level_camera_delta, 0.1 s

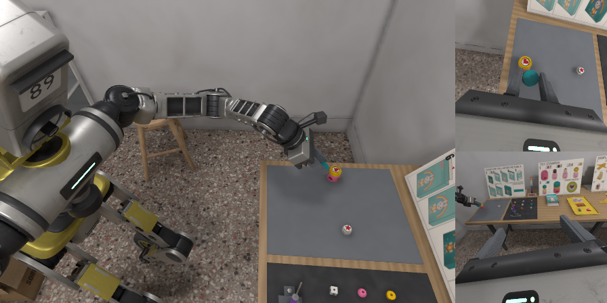R -324 405 19, 96 29 -2, 2 -13 -99, 110. L 224 620 493, 68 72 -12, -18 0 -98, 32. Base. Camera 691, -4 74 67, 100 6 0

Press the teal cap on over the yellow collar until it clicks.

R500500500 L523501505500500500487
